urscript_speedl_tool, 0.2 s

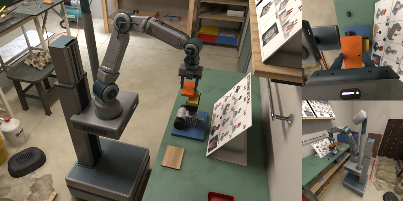R 192 741 1011, 0 100 1, 96 0 -28, 58. Base. Camera 987, 0 63 77, 100 0 0

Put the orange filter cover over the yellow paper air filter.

speedl(in_tool([-0.061, 0.002, 0.005, 0.00, 0.00, 0.00]), a=5)
rq_move(133)
set_base([0.000, 0.000, 0.00])
